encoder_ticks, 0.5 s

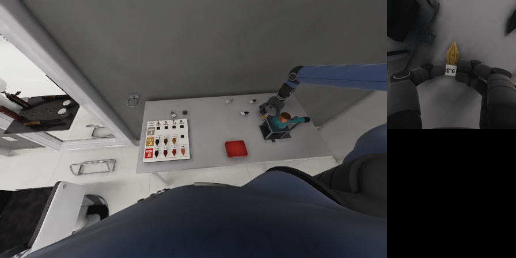R joints 84 68 -118 83 -58 7 78, 653 -673 829, -5 8 -100, 88 48 0, 19, tips 0 -23 159, 15 19 161, -15 18 160. Torso joints 862. Base. Head -9 59. Camera 123 -20 1662, 51 -7 -86, -15 -99 -1
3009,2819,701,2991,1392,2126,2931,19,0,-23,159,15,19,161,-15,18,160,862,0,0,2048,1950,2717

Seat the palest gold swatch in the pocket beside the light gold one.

3055,2828,715,3037,1337,2116,2949,5,0,-21,157,15,17,159,-15,17,159,859,0,0,2048,1952,2716
